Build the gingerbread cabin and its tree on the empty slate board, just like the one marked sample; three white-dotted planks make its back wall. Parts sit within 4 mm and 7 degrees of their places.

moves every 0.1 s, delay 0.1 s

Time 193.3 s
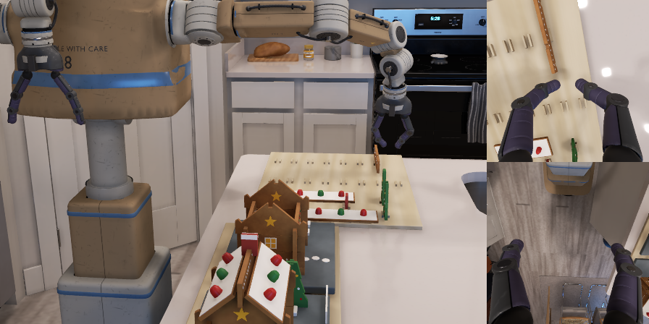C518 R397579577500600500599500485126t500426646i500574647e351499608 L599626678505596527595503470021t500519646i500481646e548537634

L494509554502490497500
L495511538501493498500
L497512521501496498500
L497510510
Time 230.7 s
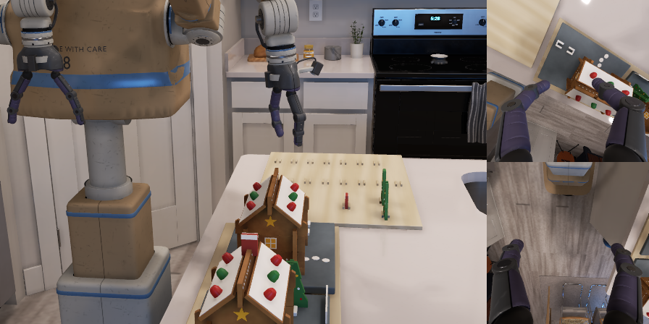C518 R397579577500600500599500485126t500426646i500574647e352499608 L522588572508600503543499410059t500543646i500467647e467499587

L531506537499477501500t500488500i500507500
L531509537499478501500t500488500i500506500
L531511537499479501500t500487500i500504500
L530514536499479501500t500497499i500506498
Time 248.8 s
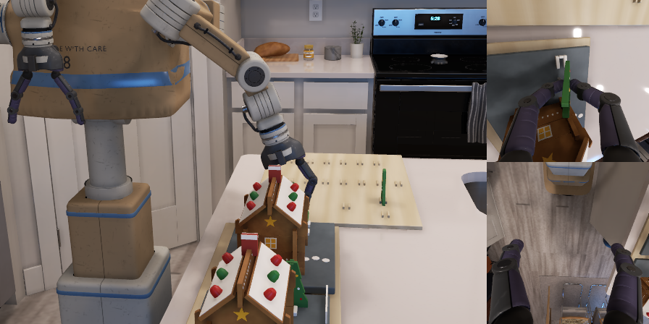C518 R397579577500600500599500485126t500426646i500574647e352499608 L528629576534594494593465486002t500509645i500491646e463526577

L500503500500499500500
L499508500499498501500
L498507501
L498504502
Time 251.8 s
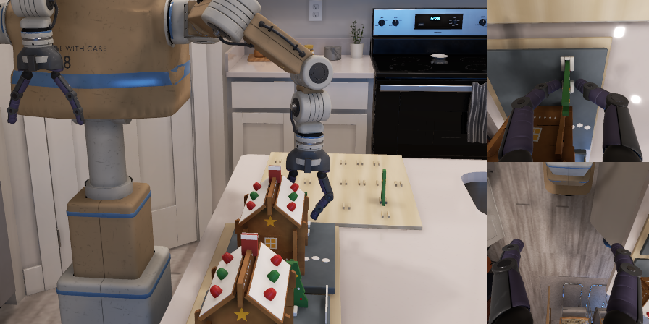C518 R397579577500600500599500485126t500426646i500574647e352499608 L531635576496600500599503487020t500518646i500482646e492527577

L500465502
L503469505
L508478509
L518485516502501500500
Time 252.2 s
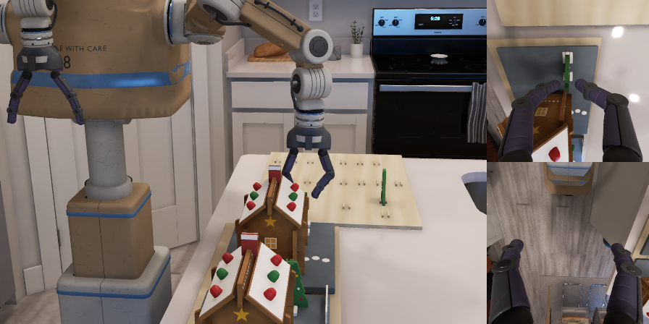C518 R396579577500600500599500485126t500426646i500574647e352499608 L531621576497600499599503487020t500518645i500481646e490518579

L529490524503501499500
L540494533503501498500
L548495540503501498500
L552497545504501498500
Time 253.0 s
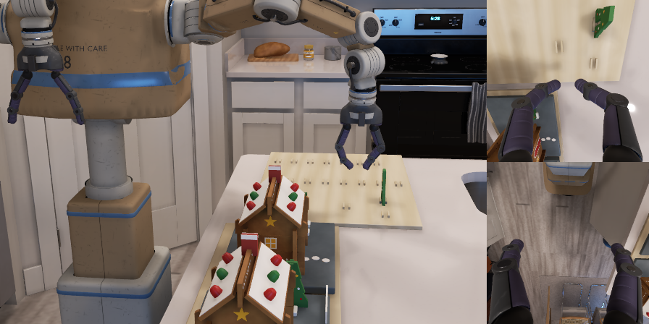C518 R397579577500600500599500485126t500426646i500574647e351499608 L567617606500600509599502485020t500518645i500481646e519521591

L533503528503500498500
L523504520502501498500
L513505513
L505503507
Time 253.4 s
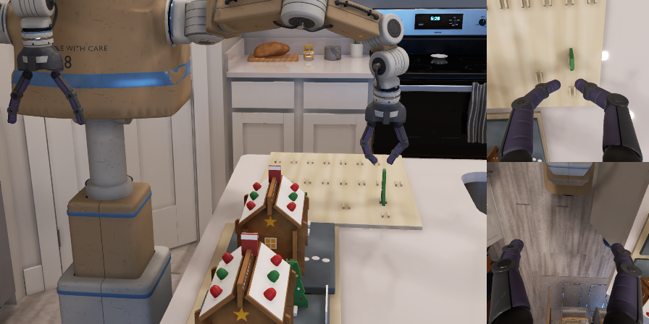C518 R397579577500600500599500485126t500426646i500574647e351499608 L582619620502599514599501484020t500518645i500481646e531526601

L501500502500500499500
L499498501
hold
L498499501
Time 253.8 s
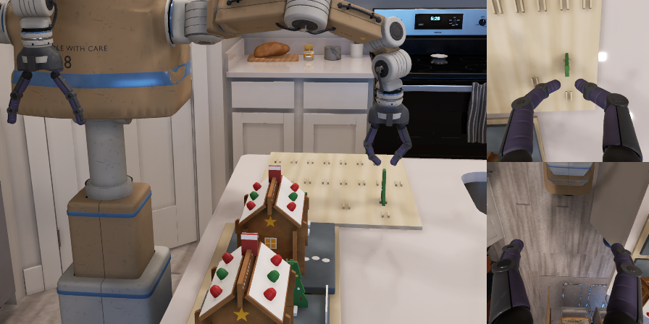C518 R396579576500600500599500485126t500426646i500574647e351499608 L584620621503599514599500484020t500518645i500481646e532527602

L498503501
L498506501
L499510501
L499513502
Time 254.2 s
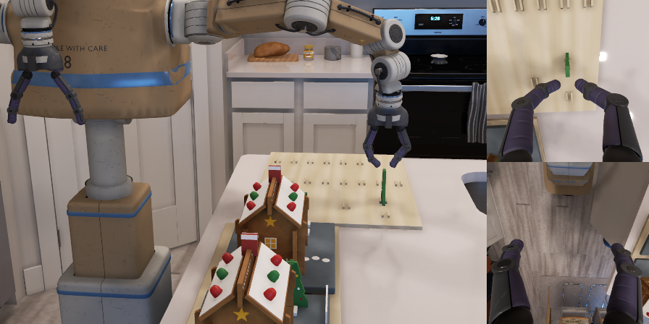C518 R397579577500600500599500485126t500426646i500574647e351499608 L583622621503599514599500484020t500518645i500481646e532528602

L498515502
L498515501
L499516501
L499516502
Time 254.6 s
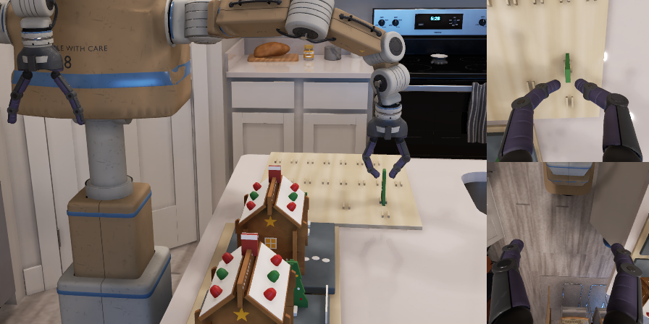C518 R397579577500600500599500485126t500426646i500574647e351499608 L583628621502599514599500484020t500518645i500481646e533532602

L499515501
L499513501
L499511501
L499507501
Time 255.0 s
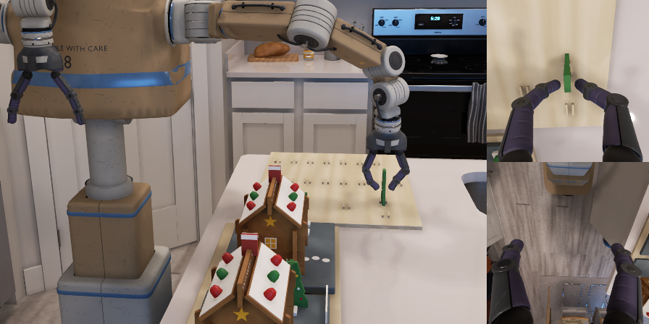C518 R397579577500600500599500485126t500426646i500574647e351499608 L583637621503599514599500484020t500518645i500481646e535537604

L498503502
hold
L499498501
hold
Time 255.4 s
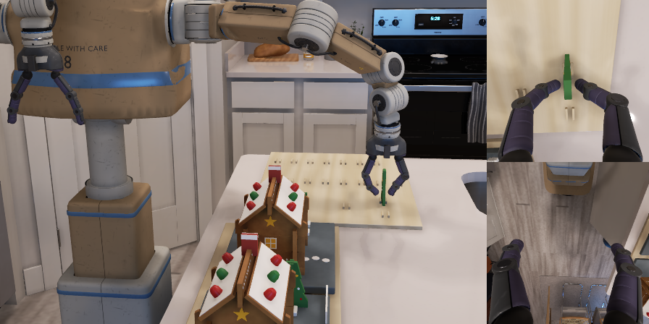C518 R396579577500600500599500485126t500426646i500574647e351499608 L583639621503599514599500484020t500518645i500481646e535538604

Lt500496500i500504500
hold
Li500505500
Lt500496500i500505500
Li500505500
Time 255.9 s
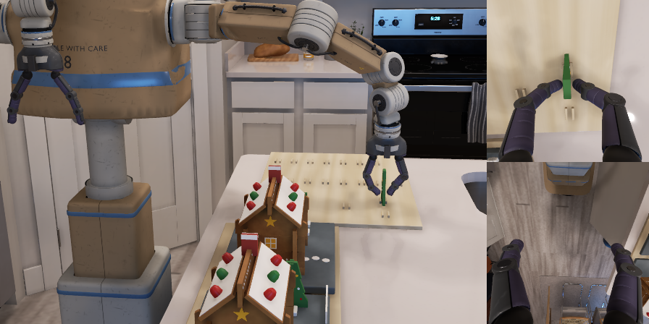C518 R397579577500600500599500485126t500426646i500574647e351499608 L583639621503599514599500484013t500515645i500485646e535538604

Lt500496500i500505500
Lt500496500i500505500
Lt500499500i500502500
Lt500498499i500505498
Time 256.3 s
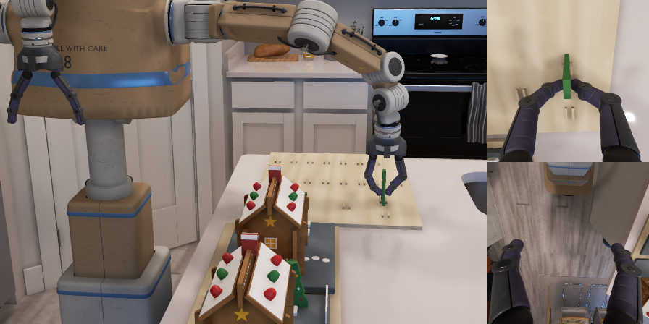C518 R397579577500600500599500485126t500426646i500574647e351499608 L583639621503599514599499484004t500511646i500490647e535538604

Lt500495497i500509495
Lt500492497i500513494
L499494502t500493497i500511495
L498489502t500492497i500511495
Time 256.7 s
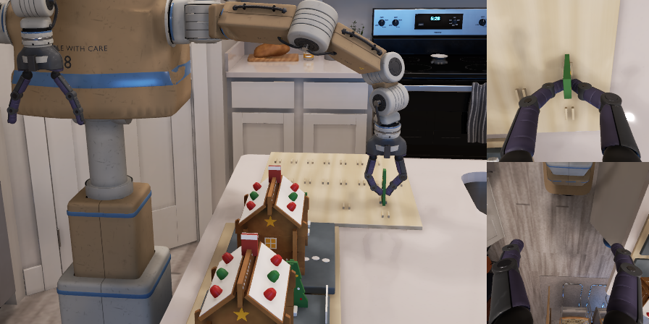C518 R397579577500600500599500485126t500426646i500574647e351499608 L583639621503599514599500484002t500510645i500491646e535538604

L498485501
L499484501
L499485502
L498488502
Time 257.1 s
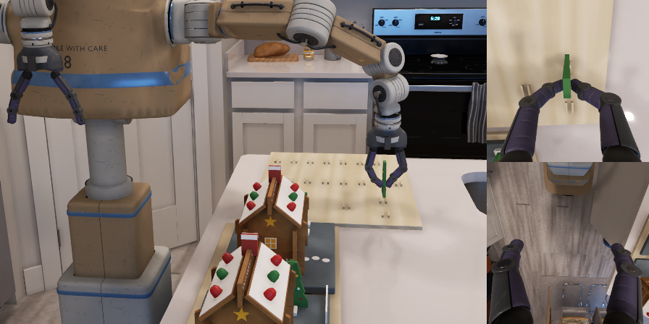C518 R396579577500600500599500485126t500426646i500574647e351499608 L583634621503599514599499484002t500510645i500491646e534535603

L499493501
L499496501
hold
hold
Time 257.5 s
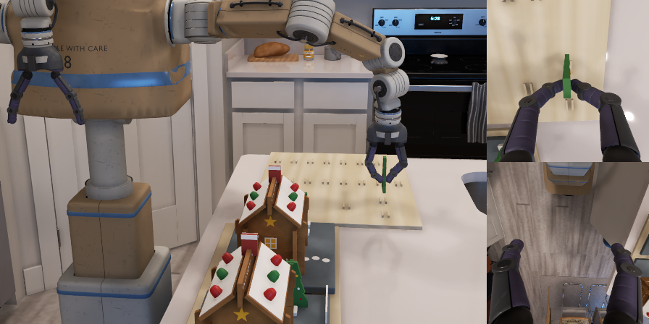C518 R397579577500600500599500485126t500426646i500574647e351499608 L583631621503599514599500484002t500510645i500491646e534533603

L499490501500499500500
L498481501
L495470498499497500500
L491460495500494500500
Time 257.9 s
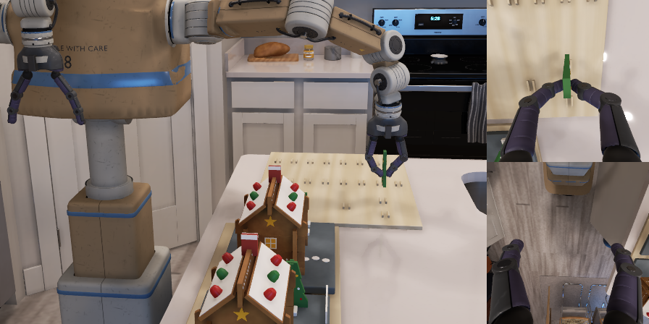C518 R397579577500600500599500485126t500426646i500574647e351499608 L583626621503599514599499485002t500510645i500491646e533531602

L484452489500487501500
L476448482500479501500
L470454476501473501500
L465461472501469501500
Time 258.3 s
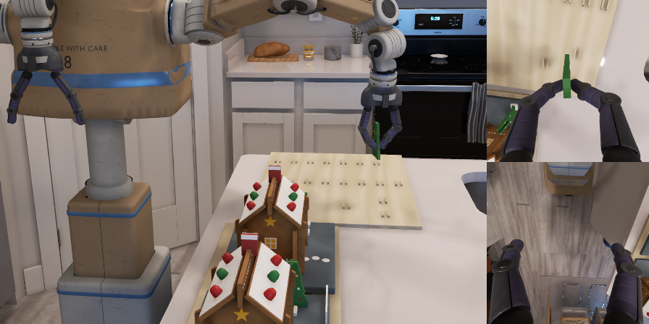C518 R396579577500600500599500485126t500426646i500574647e351499608 L577608615500599513600499504002t500510645i500491646e526517598

L464472472501468501500
L462479470500467501500
L463487470500467501500
L463492470501467501500
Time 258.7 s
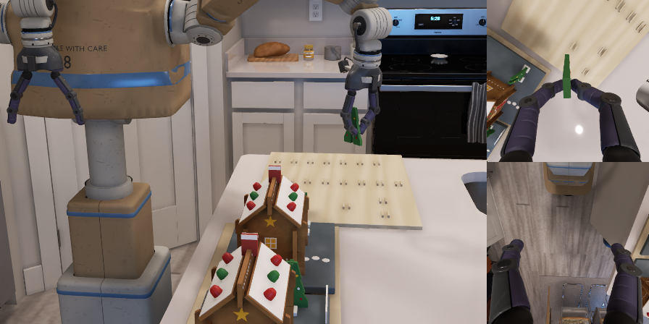C518 R396579576500600500599500485126t500426646i500574647e351499608 L562595601494599512587499550002t500510645i500491646e514504595

L463498471501468501500
L463503471500468501500
L464510472499468501500
L467517474499470501500
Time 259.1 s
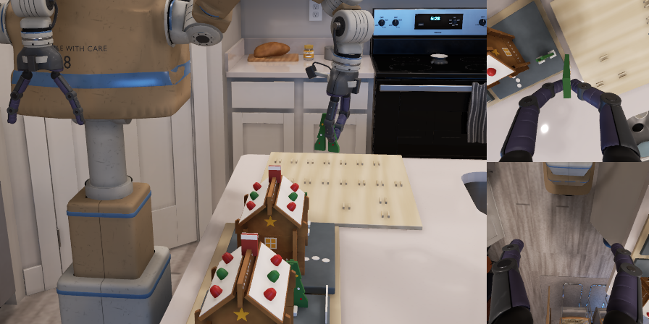C518 R397579577500600500599500485126t500426646i500574647e352499608 L545595585487599508547499588002t500510645i500491646e505498594

L474523480500477501500
L480527485500483500500
L488524492499490500500
L495516498499496500500
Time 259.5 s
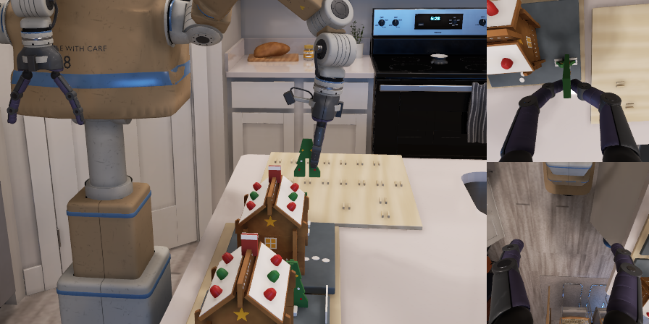C518 R397579576500600500599500485126t500426646i500574647e352499608 L535607575485599503517499599002t500510645i500491646e503500591

L498507501
L499501502
L499498502499500500500
L499498502
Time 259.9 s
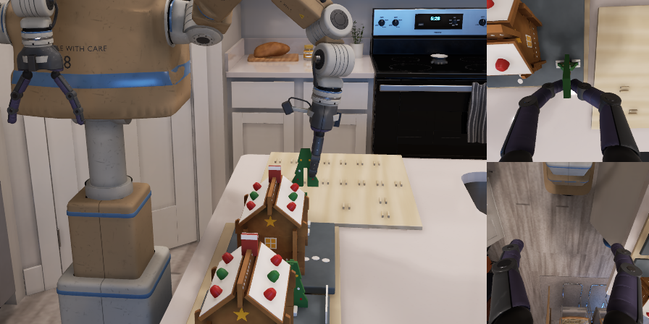C518 R397579577500600500599500485126t500426646i500574647e351499608 L534610575485599502515500599002t500510645i500491646e504503590

hold
L499501502
L499503502
L499503501
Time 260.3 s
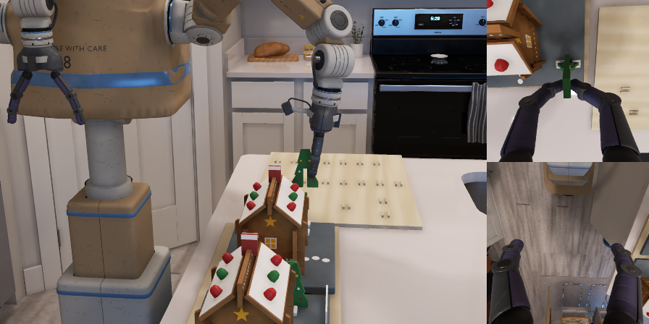C518 R397579577500600500599500485126t500426646i500574647e351499608 L534611575484599502515500599002t500510645i500491646e504503590

L499503501
L499504502
L499505502
L499506501
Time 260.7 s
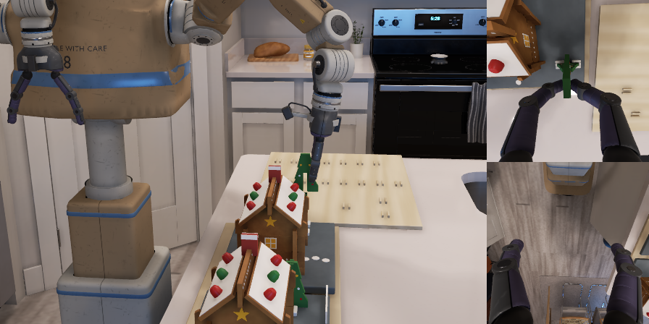C518 R397579577500600500599500485126t500426646i500574647e351499608 L534613575484599502515500599002t500510645i500491646e505505589

L499508501
L499511502
L499513502
L499513501
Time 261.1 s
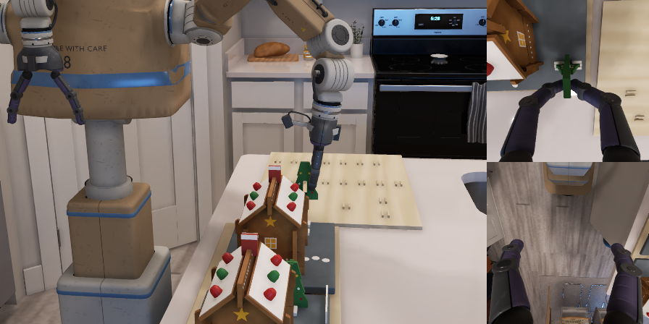C518 R397579577500600500599500485126t500426646i500574647e351499608 L534618575484599502515500599002t500510645i500491646e506508588

L499512501
L499511502
L499510502
L499511501
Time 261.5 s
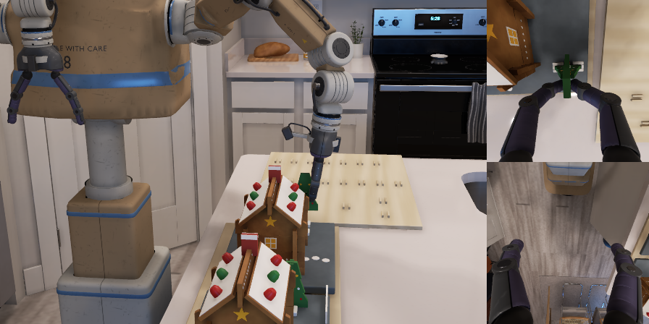C518 R397579576500600500599500485126t500426646i500574647e351499608 L534624575484599502515500599002t500510645i500491646e507513586

L499512501
L499513502
L499512501
L499510502
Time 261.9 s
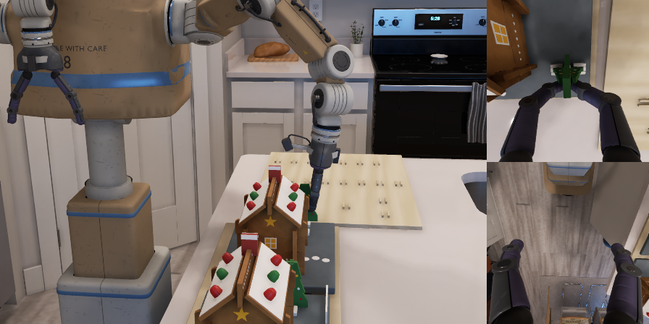C518 R397579576500600500599500485126t500426646i500574647e351499608 L534631575484599502515500599002t500510645i500491646e509518585

L499508502
L499505501
L499503501
hold
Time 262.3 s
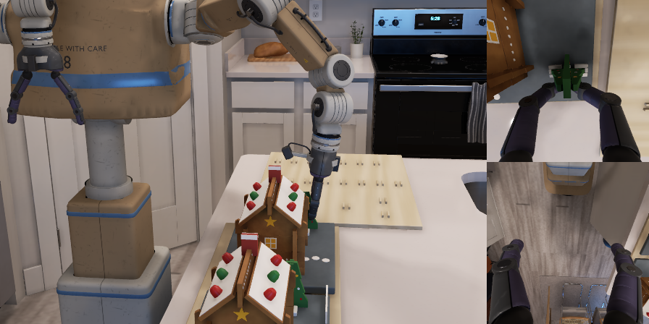C518 R397579577500600500599500485126t500426646i500574647e351499608 L534635575484599502515500599002t500510645i500491646e510521585

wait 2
Lt500496498i500505498
Lt500499500i500501500
Lt500502500i500498500
Lt500504500i500496500
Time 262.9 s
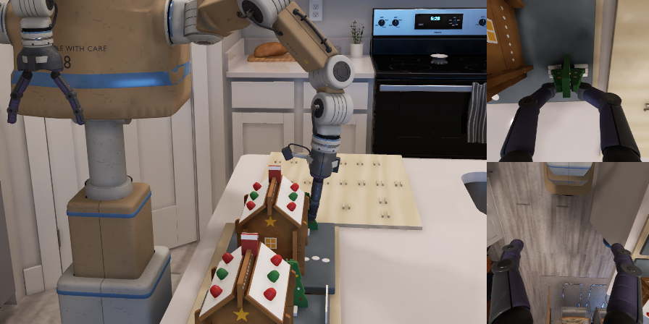C518 R397579577500600500599500485126t500426646i500574647e351499608 L534635575485599502515500599003t500510645i500490646e510522585

Lt500511500i500489500
Lt500513500i500487500
Lt500509500
hold
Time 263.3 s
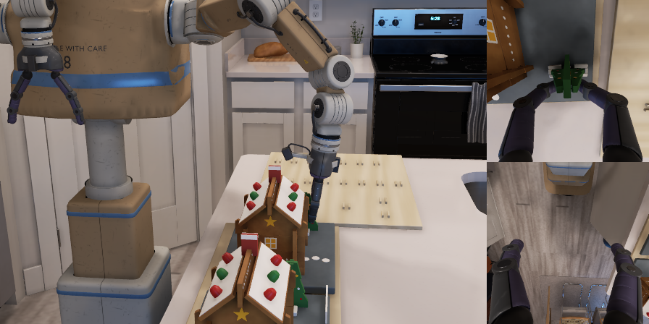C518 R397579577500600500599500485126t500426646i500574647e351499608 L534635575485599502515500599023t500521646i500481646e510522585

hold
hold
L499493502
L499484502
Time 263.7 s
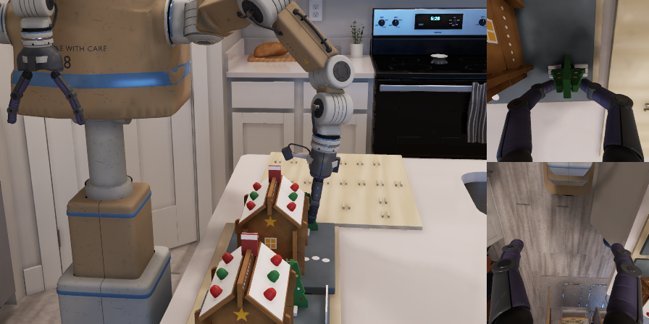C518 R397579577500600500599500485126t500426646i500574647e351499608 L534635575485599502515500599032t500524646i500476646e510522585

L498475501
L499466501
L502465505
L506472511501500499500
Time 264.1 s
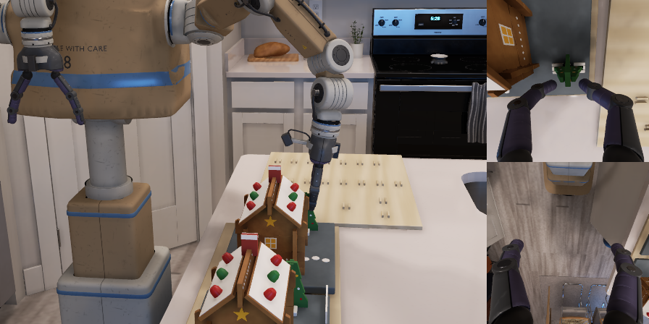C518 R397579576500600500599500485126t500426646i500574647e351499608 L534625575485599502515501599032t500524646i500476646e507514586

L513475520
L521472531502501500500
L524468543502501500500
L524463551
